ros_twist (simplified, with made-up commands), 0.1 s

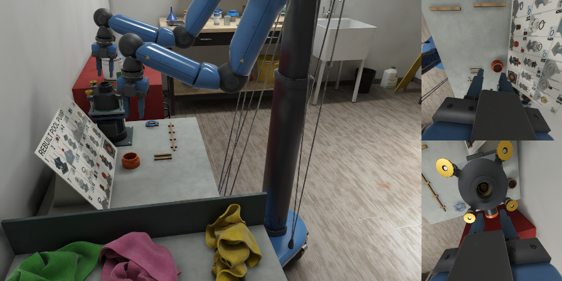R 613 -273 285, 12 -1 -99, 99 -13 12, 37. L 506 109 263, 7 0 -100, 96 -27 6, 37. Base. Camera 483 1106 724, -20 -84 -50, -97 23 1

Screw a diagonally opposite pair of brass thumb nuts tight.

right_twist: {linear: {x: 0.052, y: -0.006, z: 0.001}, angular: {x: -0.12, y: 0.13, z: 1.23}}
right_gripper: {position: 0.037}
left_twist: {linear: {x: 0.059, y: -0.246, z: 0.019}, angular: {x: -0.04, y: 0.06, z: 0.85}}
left_gripper: {position: 0.037}
cmd_vel: {linear: {x: 0.000, y: 0.000}, angular: {z: 0.00}}
